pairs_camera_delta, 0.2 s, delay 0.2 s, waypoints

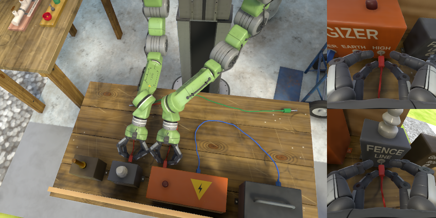R -140 206 1007, -24 95 19, -97 -24 -5, 32, tips 18 -24 131, 18 24 131, -18 14 147, -18 -13 147. L 6 223 979, -12 97 19, -98 -15 14, 31, tips 18 24 131, 18 -24 130, -18 -13 148, -18 14 148. Base. Camera 1041, -12 -43 -90

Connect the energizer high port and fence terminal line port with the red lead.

R: position x=+0 y=+2 z=-1 rotation rx=-0.5 ry=-0.4 rz=-0.2 grip=+1 thumb thumb_x=+0 thumb_y=+0 thumb_z=+0 index index_x=+0 index_y=+0 index_z=+0 middle middle_x=+0 middle_y=-14 middle_z=-5 ring ring_x=+0 ring_y=+14 ring_z=-5 | L: position x=+0 y=+2 z=-1 rotation rx=-0.8 ry=+0.0 rz=+0.3 grip=+1 thumb thumb_x=+0 thumb_y=-1 thumb_z=+0 index index_x=+0 index_y=+0 index_z=+0 middle middle_x=+0 middle_y=+12 middle_z=-4 ring ring_x=+0 ring_y=-14 ring_z=-5 | base forward=+1 left=+0 turn_left=-0.1
